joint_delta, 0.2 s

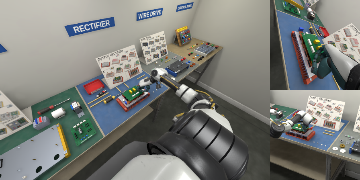R joints 2 56 90 87 -63 -51, 427 -441 80, 6 6 -100, 71 70 9, 5, tips 16 33 106, 19 59 108, 6 45 63, -10 41 56, -22 41 51. Torso joints 447. Base. Head -39 48. Camera 51 -56 698, 52 -42 -75, -63 -77 0

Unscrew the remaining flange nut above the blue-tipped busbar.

R500499500499500501503t500498500i500502500m500500500r500501500l501499501 B500500500
